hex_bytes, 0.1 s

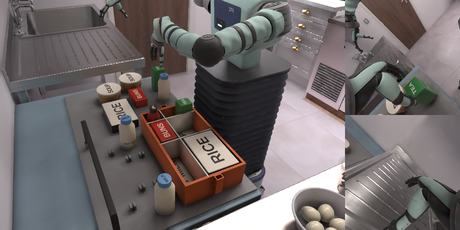R -295 400 1388, 0 100 -1, -94 0 -34, 81, tips 13 -22 96, 18 101 97, 3 101 98. L -63 498 1094, 0 100 0, 43 0 -90, 60, tips 13 -3 104, 18 -75 105, 3 -76 106. Base. Camera 649, 0 59 81, 100 0 0

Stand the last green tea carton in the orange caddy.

8008008008008008000008008008008008008008008008007FD80181680080080041F800800800800800800800800800800800800
